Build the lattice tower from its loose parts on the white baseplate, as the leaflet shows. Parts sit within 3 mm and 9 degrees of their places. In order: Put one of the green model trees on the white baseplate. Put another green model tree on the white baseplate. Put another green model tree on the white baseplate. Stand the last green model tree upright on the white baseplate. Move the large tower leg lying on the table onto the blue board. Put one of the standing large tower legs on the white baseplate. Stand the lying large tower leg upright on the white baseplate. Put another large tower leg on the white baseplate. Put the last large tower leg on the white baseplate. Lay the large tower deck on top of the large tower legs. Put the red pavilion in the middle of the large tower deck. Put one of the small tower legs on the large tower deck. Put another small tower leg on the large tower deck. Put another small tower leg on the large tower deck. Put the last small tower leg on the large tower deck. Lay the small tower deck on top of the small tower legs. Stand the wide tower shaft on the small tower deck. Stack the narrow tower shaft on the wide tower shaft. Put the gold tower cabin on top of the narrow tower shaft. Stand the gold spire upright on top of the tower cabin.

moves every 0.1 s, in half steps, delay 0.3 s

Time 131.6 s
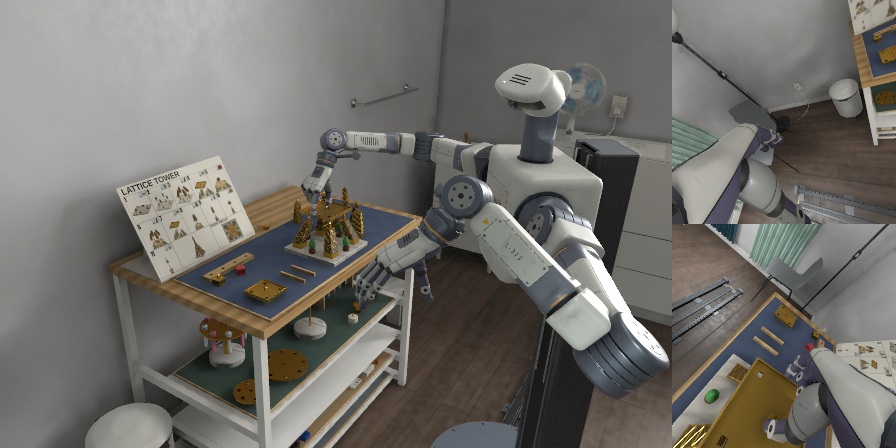C523 R490659656506600508444510418039t515510624i514583625m507545563r490543556l478542551e577616689 L527623463500600500600500501096t515512623i521394624m504394625r487393622l472396602e603618414

R502516500
R502522500498498498500
R500518500
R500514500t500521498i503479497
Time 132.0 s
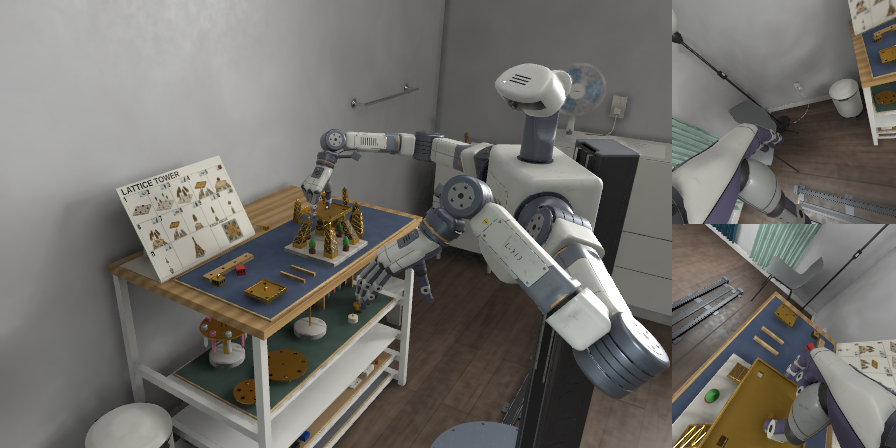C523 R490659656506599508444510418039t515510624i514583625m507545563r490543556l478542551e577616689 L527623463500600500600500501096t515512623i521394624m504394625r487393622l472396602e603618414

R500514498
R500514500
R500514500
R500514500
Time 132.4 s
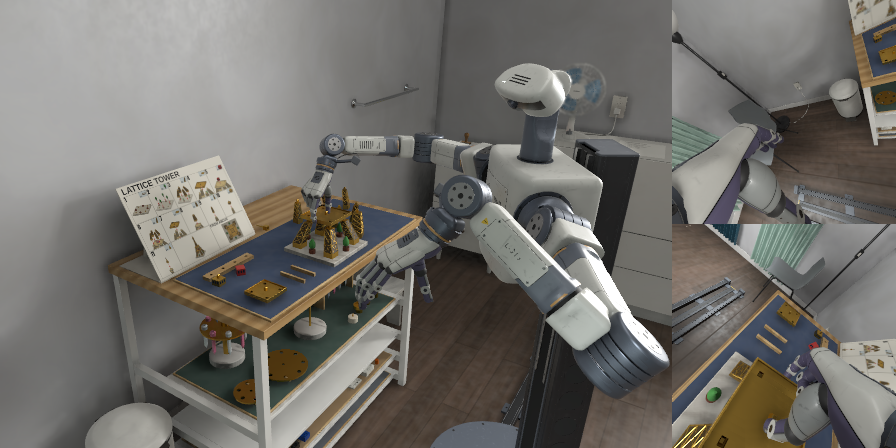C523 R490664656506600507444510417039t515509624i515583625m507545563r490543556l478542551e577617689 L527623463500600500600500501096t515512623i521394624m504394625r487393622l472396602e603618414

R500514500
hold
hold
hold
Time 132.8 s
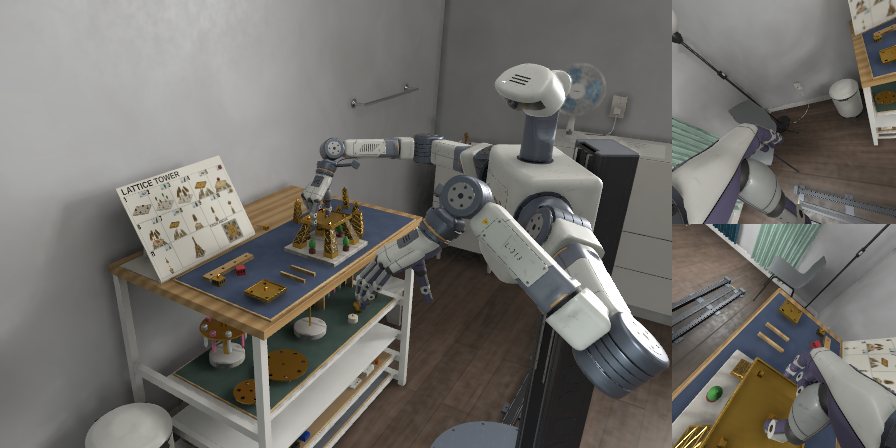C523 R490667656507600507444510417040t515509624i516583626m507545563r490543556l478542551e577618689 L527623463500600500600500501096t515512623i521394624m504394625r487393622l472396602e603618414

hold
R500502500500500502500t500511499i500490499
R502500500t499500500i500499500
Rt500498500i500502500
R500500500t500496500i500504500
Rt500492500i500508500m500499503r500499502l500499501
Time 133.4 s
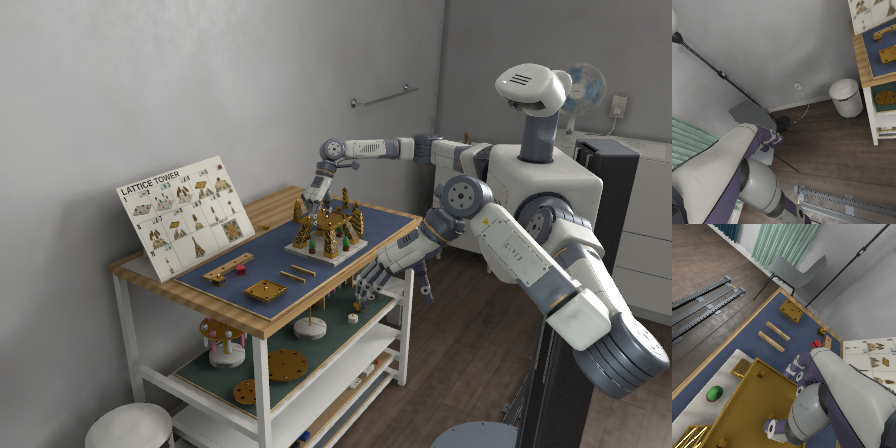C523 R490667656506599508444510418040t515509624i516583625m507545563r490543556l478542551e577618689 L527623463500600500600500501096t515512623i521394624m504394625r487393622l472396602e603618414

R500496500t501493500m500499506r500498506l501497503
R498478498t501497500i500504500r500499504l501498505
R494460495m500500506r500497504
R478454482500506502500m500500506r500499505l500500502
